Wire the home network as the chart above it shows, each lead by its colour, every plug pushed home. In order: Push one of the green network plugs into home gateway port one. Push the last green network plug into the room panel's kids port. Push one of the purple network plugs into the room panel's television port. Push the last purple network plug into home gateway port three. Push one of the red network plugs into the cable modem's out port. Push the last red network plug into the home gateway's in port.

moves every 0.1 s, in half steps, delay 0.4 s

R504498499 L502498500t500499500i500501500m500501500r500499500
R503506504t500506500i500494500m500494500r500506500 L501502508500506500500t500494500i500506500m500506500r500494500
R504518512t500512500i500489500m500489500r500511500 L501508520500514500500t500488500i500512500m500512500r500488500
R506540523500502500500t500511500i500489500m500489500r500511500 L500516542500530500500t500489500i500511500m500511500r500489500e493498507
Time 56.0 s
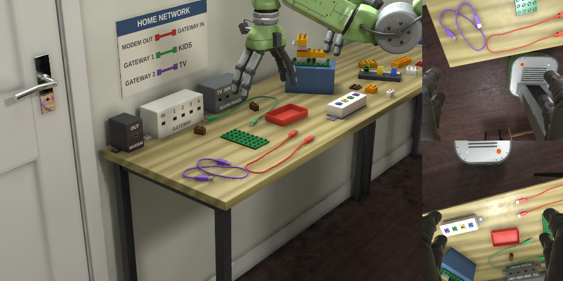C526 R593632667500600500419500442126t518426647i518574647m482574647r482426647e666590650 L531638609500600500581500558126t518574647i518426647m482426647r482574647e602600590

R508560537500504500500t500509499i500490499m500490499r500510499e501518504 L500524567500546500500t500491500i500511500m500511500r500489500e488500514
R509576547500504502500t500506500i500489500m500489500r500511500 L506532582500556500500t500494500i500511500m500511500r500489500
R510582551500504502500t500505500i500489500m500489500r500511500 L513536589502562502500t500495500i500511500m500511500r500489500
R510582551t500505500i500488500m500488500r500512500 L529536585502564502500t500495500i500511500m500511500r500489500
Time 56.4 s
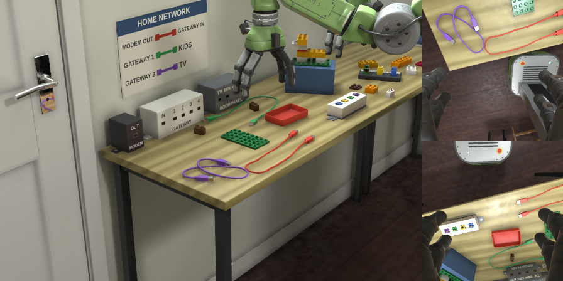C526 R593636669500600500418500442110t518437647i518563647m482563647r482437647e666592651 L531640614500600500587500549110t518563647i518437647m482437647r482563647e600600591

R509580549500504502500t500507500i500489500m500489500r500511500 L546536576502564500500t500493500i500511500m500511500r500489500
R508566539t500508500i500489500m500489500r500511500e499540510 L563536568500564500500t500492500i500511500m500511500r500489500e509512505
R508548527502502502500t500508500i500488500m500488500r500512500 L572536560502566500500t500492500i500512500m500512500r500489500
R506526515t500509500i500488500m500488500r500512500 L571536558502566500500t500492500i500512500m500512500r500488500
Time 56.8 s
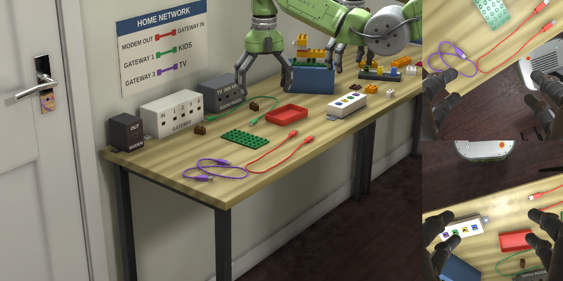C526 R595652679501600499417500444089t518445647i518550647m482550647r482450647e667599653 L533648631500600500600500509089t518555647i518450647m482450647r482550647e598604594

R503508508t500509500i500488500m500488500r500512500 L561536560502564500500t500491500i500512500m500512500r500488500
Rt500509500i500488500m500488500r500512500 L546532552502554500500t500491500i500512500m500512500r500488500
Rt500511500i500488500m500488500r500512500 L530522538502540500500t500489500i500513500m500513500r500487500
Rt500512500i500494500m500494500r500506500 L515512522502522500500t500488500i500506500m500506500r500494500
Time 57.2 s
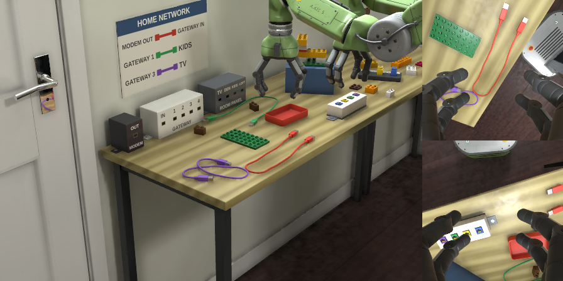C526 R596663686500600500416500446065t518455647i518536647m482536647r482464647e667605655 L546655644500600499593500463065t518545647i518464647m482464647r482537647e603608594

Rt500512500i500495500m500495500r500505500 L507504509t500487500i500505500m500505500r500495500
Rt500509500i500499500m500499500r500501500 L504500501500502500500i500502499m500502499
Rt500509497i500483495m500483495r500517495 L504496497500500500500t500491497i500517495m500517495r500483495
Rt500502500i500498500m500498500r500502500 Lt500497500i500501500m500501500r500499500
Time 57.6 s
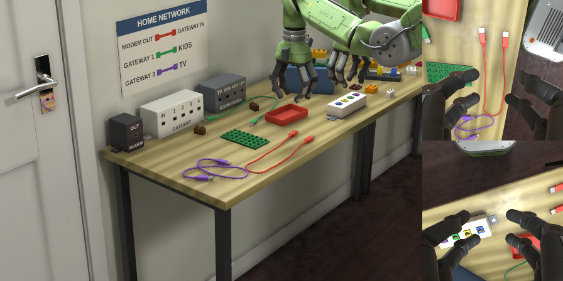C526 R596663686500600500416500446039t518468647i518523647m482523647r482477647e667605655 L553661653500600500578500437038t518532647i518477647m482477647r482523647e604610596

Rt500506499i500493498m500493498r500507498 Lt500493498i500507498m500507498r500492497
Rt500501501i500506502m500506502r500494502 L500500500t500500501i500493502m500493502r500507502
Ri500505501m500505501r500495501
R504498497 Lt500502501
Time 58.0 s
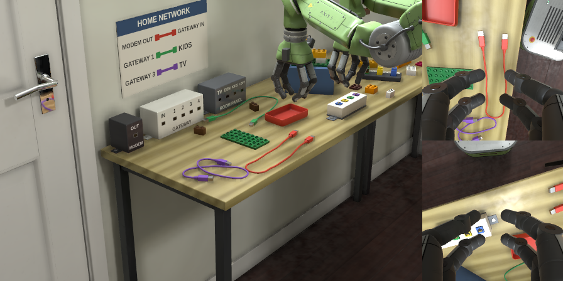C526 R596663686500600500416500446018t518479645i518514645m482514645r482486645e667605655 L553661653500600500577500436018t518521646i518487645m482487645r482513645e604610596

hold
hold
hold
B501500500
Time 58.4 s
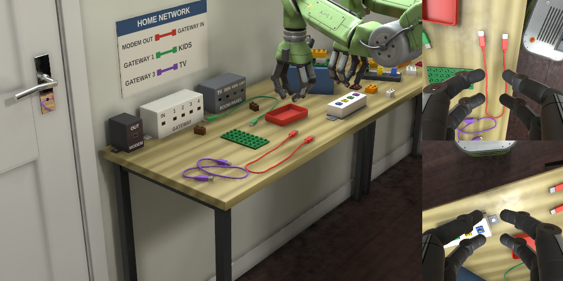C526 R596663686500600500416500446022t518480646i518519646m482519646r482481646e667605655 L553661653500600500577500437023t518520646i518481646m482481646r482519647e604610596

B506503503
B514509508
B525515513
B534521517
B543526522
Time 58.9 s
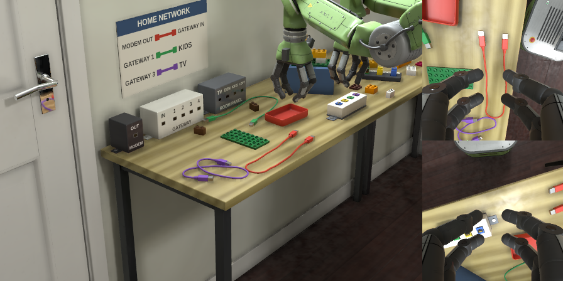C526 R596663686500600500416500446023t518480646i518520646m482520646r482480646e666605655 L553661653500600500577500437024t518520646i518480647m482480647r482520647e603610596

B549530525
B553532528
B555534528
B555534529
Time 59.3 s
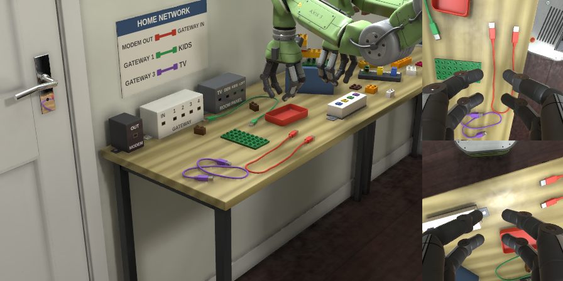C526 R582663688499600500418499443023t518480646i518520646m482520646r482480646e650605661 L540660653499600500580501440024t518520646i518480647m482480647r482520647e589610599

B555534528
B551531527
B546528524
B540524521
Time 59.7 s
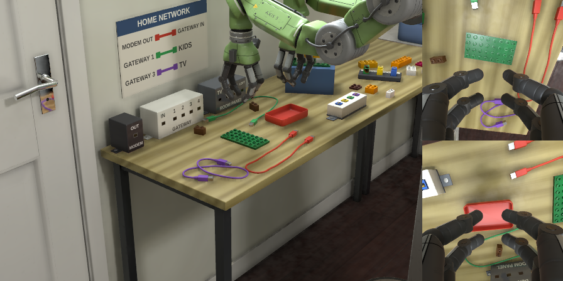C526 R550663691500600500423500436023t518480646i518520646m482520646r482480646e620605670 L511661654500600500584500446024t518520646i518480647m482480647r482520647e565610603

B532519517
B523513512
B512507506
hold
